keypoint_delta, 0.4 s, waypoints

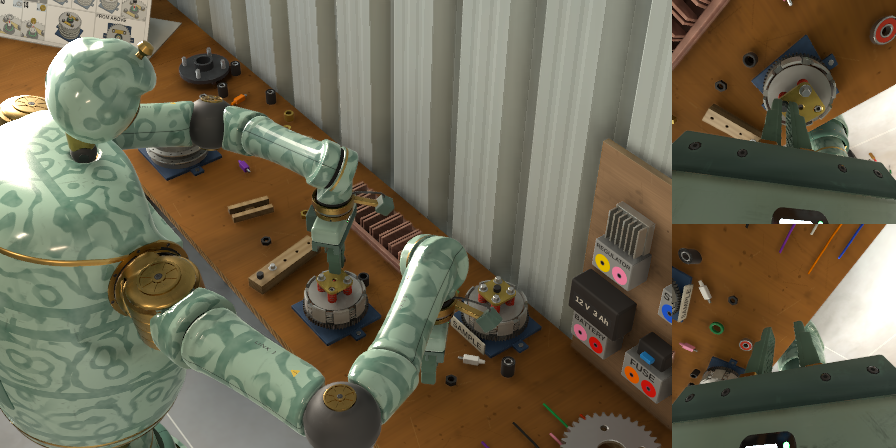R 97 1212 1074, -1 100 0, -18 0 -98, 26. L -44 1265 1361, 0 100 0, -28 0 -96, 8. Base. Camera 1363, -2 65 76, 100 4 0

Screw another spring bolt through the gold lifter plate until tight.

R500500500 L500500501481501497519501503 B500500500
